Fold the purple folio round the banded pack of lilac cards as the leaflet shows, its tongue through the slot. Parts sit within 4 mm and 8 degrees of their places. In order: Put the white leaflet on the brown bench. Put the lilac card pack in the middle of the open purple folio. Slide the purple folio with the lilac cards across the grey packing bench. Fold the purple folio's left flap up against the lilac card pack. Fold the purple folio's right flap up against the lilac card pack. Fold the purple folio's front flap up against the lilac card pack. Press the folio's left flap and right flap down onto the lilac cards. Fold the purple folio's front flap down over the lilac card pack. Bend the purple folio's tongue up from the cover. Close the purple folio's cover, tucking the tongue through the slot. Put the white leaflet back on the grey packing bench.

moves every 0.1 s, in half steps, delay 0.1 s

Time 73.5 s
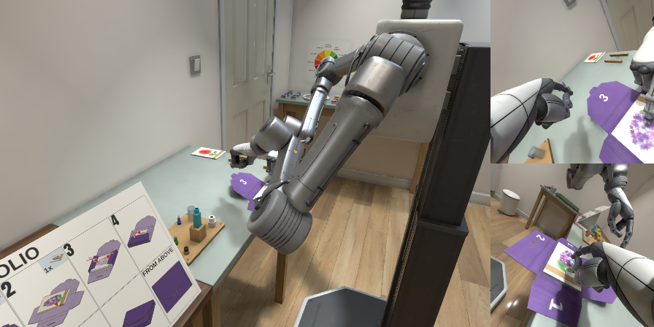C525 R533647528490598482451479415000t527586602i531619631m505543570r489541563e597554613 L501624494488598512570518430000t528412602i531381631m505456570r490459563e521595383

R484498448501494502500 L553544417517526512500
R482498444 L555546416519526511500t500502500
R481500447500496500500 L554546419519526511500t500502500e598460395
R482500449500496500500 L555548420519526511500e612468411
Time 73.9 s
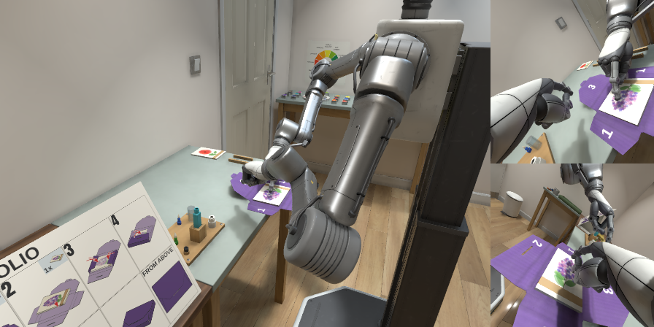C525 R530647518490598482455479413000t527586602i531619631m505543570r489541563e589558609 L510632479482595526554532422000t528413602i531381631m505457570r490459563e538589359

R483506455500494500500 L556548422518526509500
R487516464 L556550422520526508500
R492524479500496500500 L550558429520526508500
R498524492500496500500 L543576437519526507500t500501501
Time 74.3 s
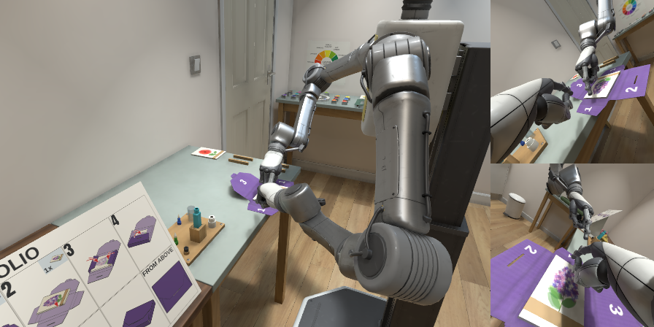C525 R526649509491598481458479412000t527586602i531619631m505543570r489541563e581561604 L521641464481589541537545419000t527414601i531381631m505457569r490459563e565585344

R498522501501496502500 L525588459519524507500
R499522503 L502596486520524506500
R501518502 L487586504515520504500
R500510500 L486566509510512502500
